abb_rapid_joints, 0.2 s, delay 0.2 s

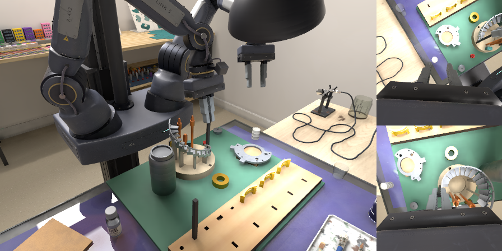R joints -63 39 -13 105 -22 47 69, 358 88 146, 25 -1 -97, -6 -100 0, 8. L joints -68 -33 -64 122 -43 59 -17, 359 302 199, 35 -24 -91, -57 -82 0, 35. Torso joints 444. Base. Camera 795 -361 488, -66 56 -51, 65 76 0
T_ROB_R: MoveAbsJ [-62.9,38.6,-13.4,104.6,-22.3,46.8,69.2], vmax, fine, tool0;
T_ROB_R: g_MoveTo 7.5;
T_ROB_L: MoveAbsJ [-67.9,-33.4,-63.8,122.0,-42.6,58.6,-17.4], vmax, fine, tool0;
T_ROB_L: g_MoveTo 34.9;
Set_torso [444.5];
Set_base [0.0,0.0,0.0];

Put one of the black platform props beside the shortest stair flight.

T_ROB_R: MoveAbsJ [-63.1,38.8,-13.5,104.9,-22.6,46.1,69.4], vmax, fine, tool0;
T_ROB_R: g_MoveTo 7.7;
Set_base [0.1,0.0,0.0];
